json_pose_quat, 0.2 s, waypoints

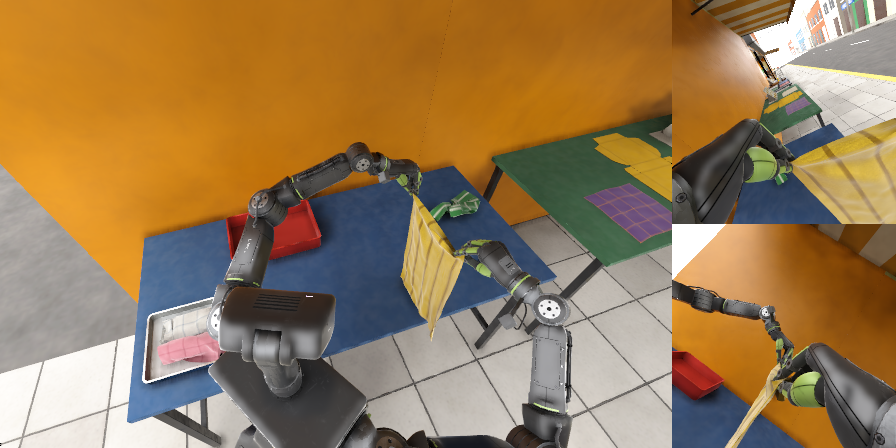R 529 -129 1232, 22 74 -63, 19 60 77, 0, tips 15 50 122, 24 56 127, 2 49 126, -12 47 122, -28 49 109. L 657 92 1237, 21 -34 -92, -83 43 -35, 0, tips 13 -42 125, 22 -51 126, 6 -52 126, -13 -47 122, -28 -49 110. Base. Camera -52 -202 1909, 51 44 -74, 64 -77 -2
{"right": {"position": [0.529, -0.129, 1.232], "rotation": [0.058, 0.136, 0.894, 0.424], "gripper": 0.000, "thumb": [0.015, 0.050, 0.122], "index": [0.024, 0.056, 0.127], "middle": [0.002, 0.049, 0.126], "ring": [-0.012, 0.047, 0.122], "little": [-0.028, 0.049, 0.109]}, "left": {"position": [0.657, 0.092, 1.237], "rotation": [0.004, -0.493, 0.846, -0.203], "gripper": 0.000, "thumb": [0.013, -0.042, 0.125], "index": [0.022, -0.051, 0.126], "middle": [0.006, -0.052, 0.126], "ring": [-0.013, -0.047, 0.122], "little": [-0.028, -0.049, 0.110]}, "base": [0.000, 0.000, 0.000]}

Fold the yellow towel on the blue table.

{"right": {"position": [0.534, -0.132, 1.222], "rotation": [0.060, 0.141, 0.893, 0.424], "thumb": [0.020, 0.078, 0.106], "index": [0.019, 0.032, 0.116], "middle": [0.005, 0.037, 0.119], "ring": [-0.012, 0.048, 0.122], "little": [-0.028, 0.050, 0.109]}, "left": {"position": [0.664, 0.089, 1.236], "rotation": [0.008, -0.489, 0.850, -0.195], "thumb": [0.020, -0.083, 0.104], "index": [0.018, -0.028, 0.114], "middle": [0.005, -0.039, 0.119]}}
